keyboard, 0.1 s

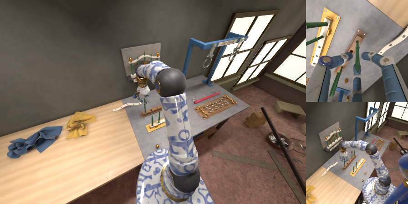R -65 556 544, 1 100 0, -44 0 90, 24, tips 0 -20 147, 17 10 146, -17 10 147. Base. Camera 728, 0 72 69, 100 0 0

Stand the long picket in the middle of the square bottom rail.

> x1
